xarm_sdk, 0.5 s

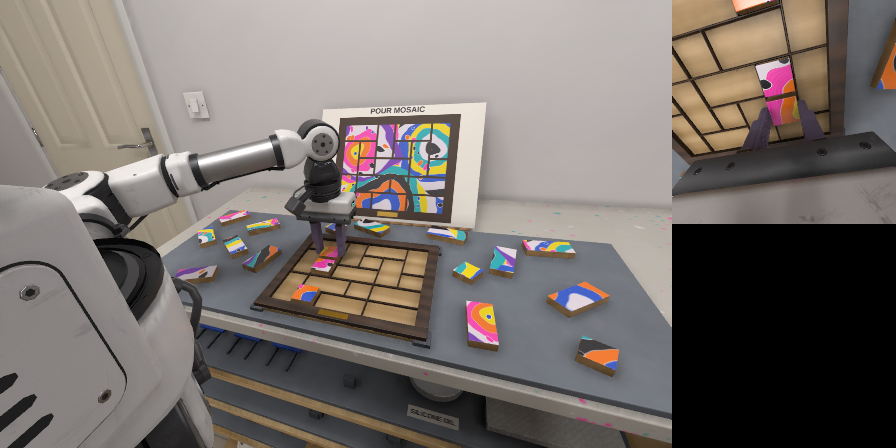R 686 37 43, 0 0 -100, 0 100 0, 37. Base. Camera 194 -193 389, 81 35 -47, 35 -93 -9
arm.set_servo_cartesian([685.8, 36.7, 43.0, -179.9, -0.2, -179.7])
arm.set_gripper_position(289)
base.move(0.0, 0.0, 0.0)

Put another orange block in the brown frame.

arm.set_servo_cartesian([685.6, 36.7, 39.5, -179.9, -0.2, -179.7])
arm.set_gripper_position(374)
base.move(-0.1, 0.0, 0.0)
